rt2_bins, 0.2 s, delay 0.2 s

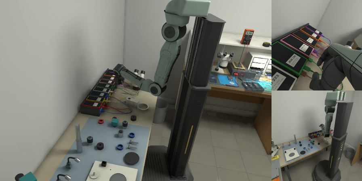R 404 -375 845, 12 -3 -99, -26 -96 0, 12, tips 22 34 128, 23 79 130, 7 52 90, -14 49 79. Base. Camera 406 1177 1745, -9 -85 -52, -100 7 6

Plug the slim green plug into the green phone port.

0 127 129 152 128 128 128 228 128 128 128 128 128 128 128 128 128 128 128 128 128 128 128
